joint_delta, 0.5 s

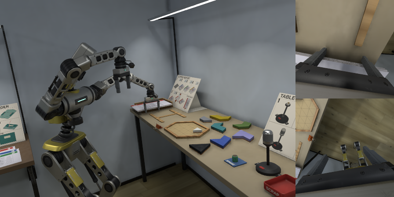R joints 137 1 -106 67 -42 97 -118, 401 38 357, 0 0 -100, 0 -100 0, 110. L joints -30 110 -32 54 -29 59 79, 248 720 27, 0 0 -100, -71 -70 0, 110. Torso joints 327. Base. Camera 1145 -1191 599, -43 88 -22, 90 41 -11

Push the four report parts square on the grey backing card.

R500498500498500501501500 L409452606384484558456499 B500500500
